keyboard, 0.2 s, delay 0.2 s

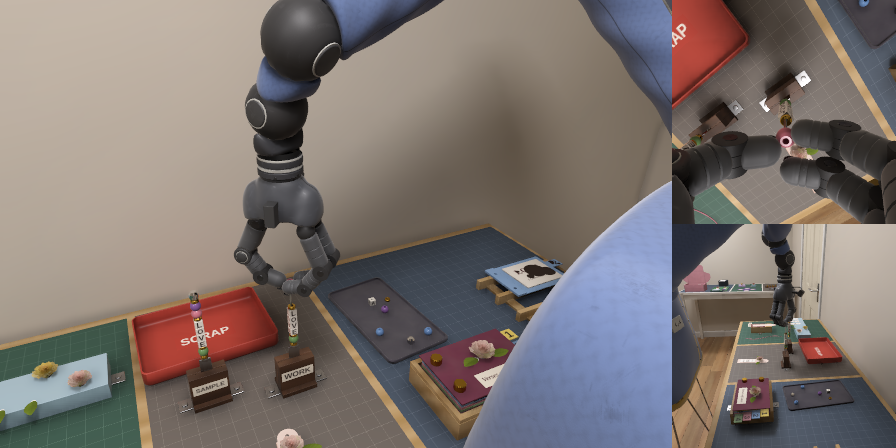R -75 407 593, 0 100 0, 97 0 -25, 2, tips 0 -14 159, 15 14 161, -15 8 159. Camera 609, 0 46 89, 100 1 0

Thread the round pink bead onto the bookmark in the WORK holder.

> f14 w1 x2
